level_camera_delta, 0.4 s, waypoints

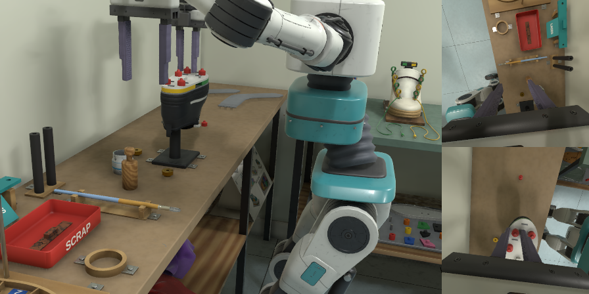R -88 248 1437, 0 100 0, 97 0 -26, 30. L -147 193 997, 0 100 0, -96 0 28, 70. Base. Camera 485, 1 32 95, 100 -4 0

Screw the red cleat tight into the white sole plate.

R499500502501396501500 L500500500 B500500500
